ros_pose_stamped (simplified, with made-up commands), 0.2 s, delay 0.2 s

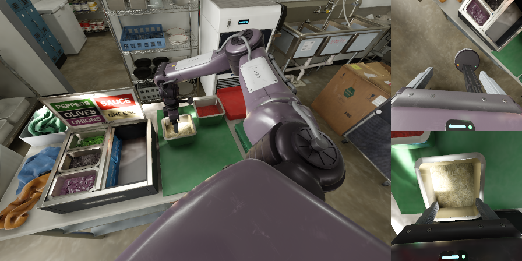R 530 -352 148, 0 0 -100, -84 55 0, 88. L 364 250 536, 0 0 -100, 0 -100 0, 110. Base. Head -47 52. Camera 106 -58 730, 42 -45 -79, -73 -68 0
right_pose: {position: {x: 0.5301, y: -0.3518, z: 0.1480}, orientation: {x: -0.474, y: 0.880, z: 0.000, w: 0.000}}
right_gripper: {position: 0.0880}
left_pose: {position: {x: 0.3641, y: 0.2500, z: 0.5358}, orientation: {x: -1.000, y: 0.000, z: 0.001, w: 0.000}}
left_gripper: {position: 0.1100}
base: {forward: 0.0000, left: 0.0000, turn_left: 0.000}
head: {pan: -0.818, tilt: 0.901}

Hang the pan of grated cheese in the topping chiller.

right_pose: {position: {x: 0.5280, y: -0.3651, z: 0.1424}, orientation: {x: -0.476, y: 0.880, z: -0.001, w: -0.001}}
left_pose: {position: {x: 0.3653, y: 0.2514, z: 0.5353}, orientation: {x: -1.000, y: 0.000, z: 0.001, w: -0.001}}
base: {forward: 0.0001, left: 0.0000, turn_left: 0.000}
